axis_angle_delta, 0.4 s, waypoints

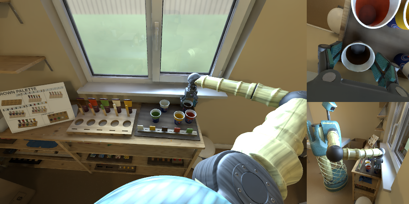R 510 -696 89, 0 0 -100, 64 77 0, 91. Base. Head -37 42. Camera 117 -57 743, 60 -44 -67, -60 -80 0

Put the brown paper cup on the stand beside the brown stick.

position: 0.0 -0.1 -0.2; gripper: 7.1
base: 0.0 0.0 0.0
